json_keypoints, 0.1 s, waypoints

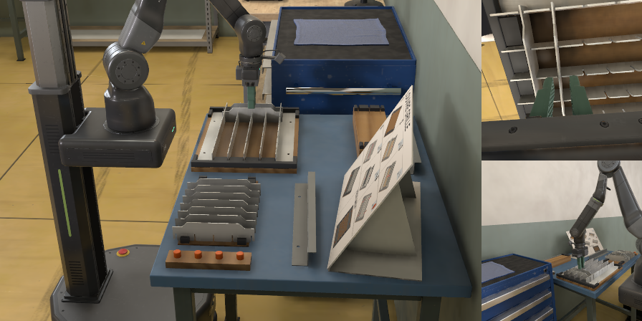R 415 80 80, -1 0 -100, 0 -100 0, 20. Base. Camera 584 -1818 853, -10 89 -45, 100 9 -3
{"arm": {"points": [415.9, 80.7, 200.1, 414.9, 100.3, 80.0, 415.0, 60.6, 80.1]}, "base": [0.0, 0.0, 0.000]}

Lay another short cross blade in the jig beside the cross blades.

{"arm": {"points": [409.9, 30.3, 229.9, 409.8, 50.0, 109.9, 409.9, 10.3, 110.0]}, "base": [0.4, -0.6, 0.001]}
